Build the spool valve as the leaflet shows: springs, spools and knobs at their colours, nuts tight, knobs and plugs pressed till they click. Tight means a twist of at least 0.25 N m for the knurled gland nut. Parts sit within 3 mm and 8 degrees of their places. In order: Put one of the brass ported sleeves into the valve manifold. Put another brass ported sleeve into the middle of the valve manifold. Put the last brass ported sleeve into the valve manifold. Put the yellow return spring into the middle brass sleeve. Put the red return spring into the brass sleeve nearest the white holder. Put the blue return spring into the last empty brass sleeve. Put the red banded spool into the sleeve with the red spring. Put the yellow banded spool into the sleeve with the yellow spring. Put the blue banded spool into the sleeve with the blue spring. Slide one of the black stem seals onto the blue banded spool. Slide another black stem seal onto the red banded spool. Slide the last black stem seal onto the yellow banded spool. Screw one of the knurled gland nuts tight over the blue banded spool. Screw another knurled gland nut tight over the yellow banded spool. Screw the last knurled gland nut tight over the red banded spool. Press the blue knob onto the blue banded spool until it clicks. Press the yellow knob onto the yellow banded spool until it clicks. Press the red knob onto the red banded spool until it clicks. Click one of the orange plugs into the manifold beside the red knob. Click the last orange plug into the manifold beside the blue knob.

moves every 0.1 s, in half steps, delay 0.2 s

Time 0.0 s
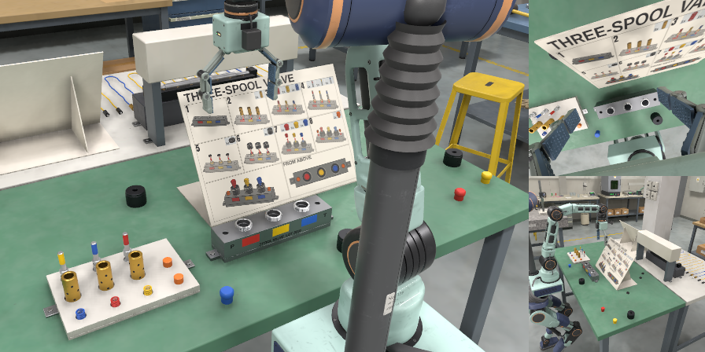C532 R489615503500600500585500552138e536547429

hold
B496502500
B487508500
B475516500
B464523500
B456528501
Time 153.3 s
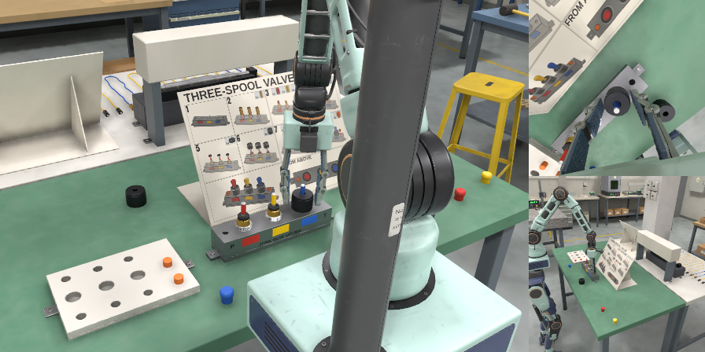C532 R522660489499600501599501510055e523516439

R502500500500392500500
R500500500500390500500
R500500500500388498500
R500500500500390498500e527502506
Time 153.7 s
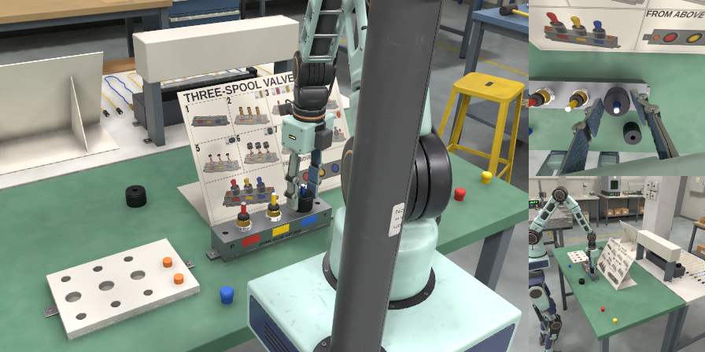C532 R522659489499600500550500587055e533516441

R500500500500390500500
R500502500500390500500
R502500500500390500500
R500500500500390498500
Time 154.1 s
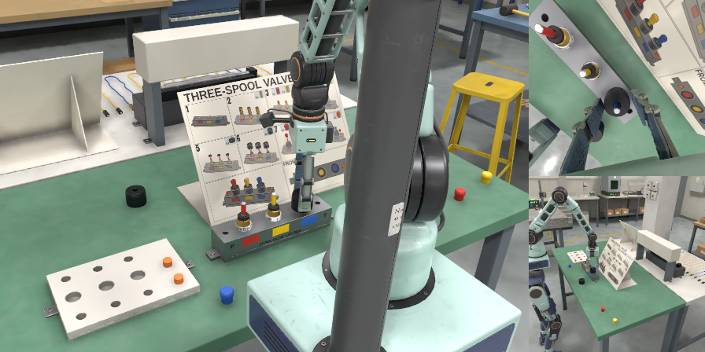C532 R522660489499600500479500598055e538516442

R500500498500390498500
R500502498500388500500
R500500500500390500500
R500500500500416500500
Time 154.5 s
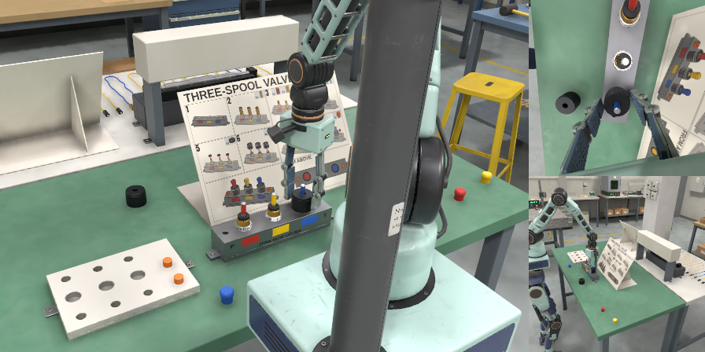C532 R522660489500600500413501550055e546518443

R500500500500460500500
R500500500500490500500
hold
R500500500500502500460
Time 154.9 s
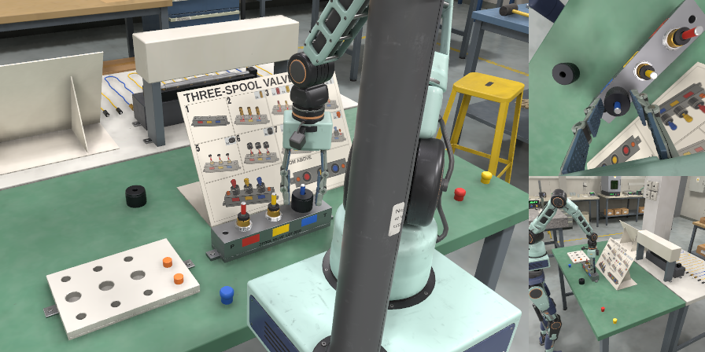C532 R522659489500600500400500503055e552520444

R500500500500502500460
R500500500500500500460
R500500500500500500460
R500500500500500500490
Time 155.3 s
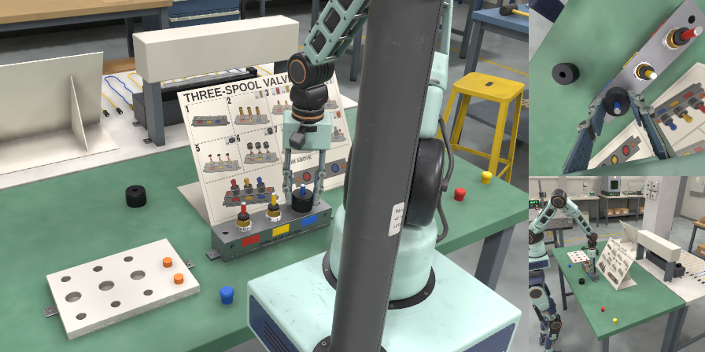C532 R522660489500600500400500503044e552520444

R500500500500500500490
R500500500500526500490
R500500500500570500500
R500500500500600500500
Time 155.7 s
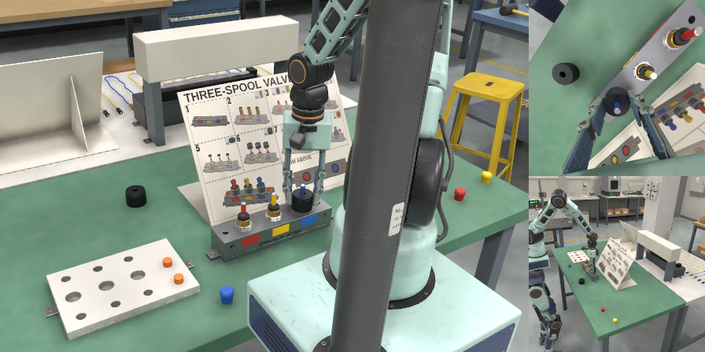C532 R522660489500600500400500505044e552520444

R500500500500610502500
R500500500500610502500
R500500500500610500500
R500500500500612500500
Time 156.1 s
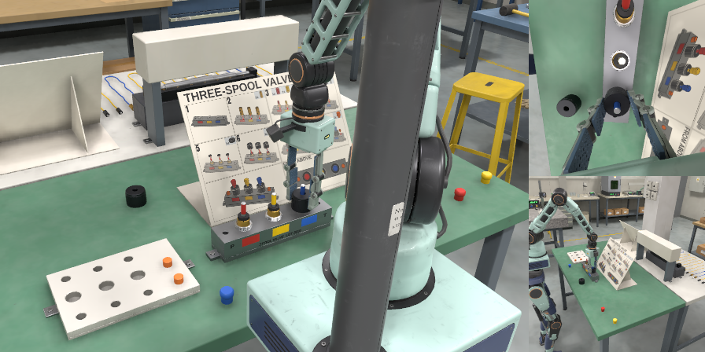C532 R522660489500600499429500571044e546518443

R500500500500610500500
R500500500500610500500
R500500500500610500500
R500500500500610500500
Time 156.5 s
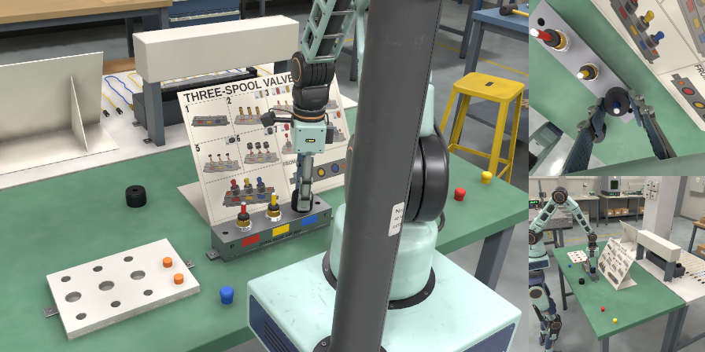C532 R522660489499600500506500600044e539517442

R500500500500612500500e455500492
R500500500500610500500
R500500500500610502500
R500500500500610502500
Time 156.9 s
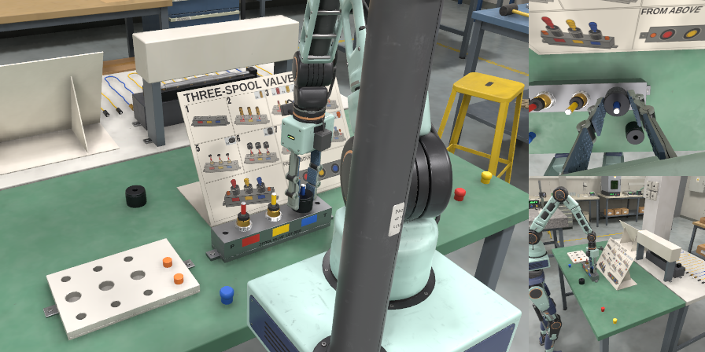C532 R522660489499600501584500554044e528516440

R500500500500608502500
R498500500500612502500
R498500500500610502500
R498500500500610502500
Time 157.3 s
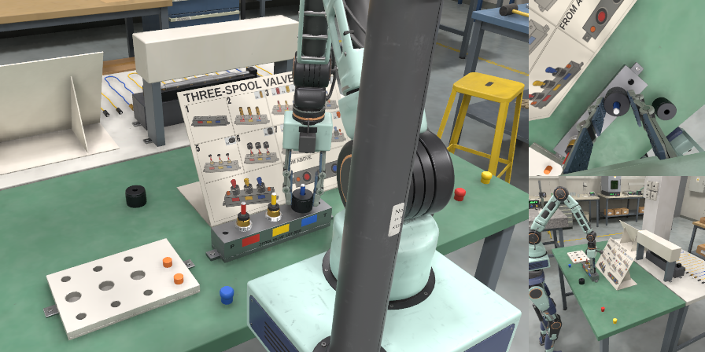C532 R523660489500600501599500484044e522517439

R498500500500608502500
R498500500500610502500
R498500500500612502500
R498500500500610502500
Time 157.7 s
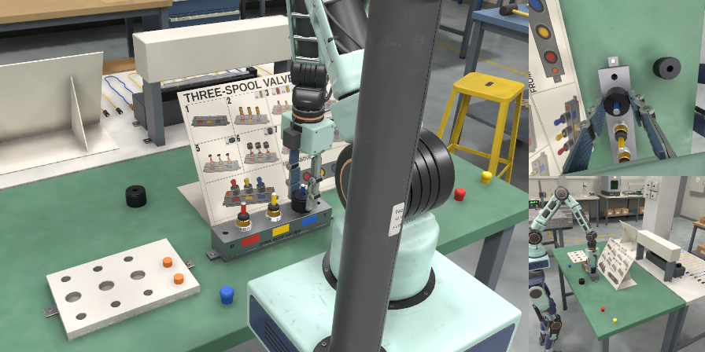C532 R523660489501600501554500416044e513518437

R498500500500610502500
R498500500500610500500
R498500500500610500500
R498500500500610500500
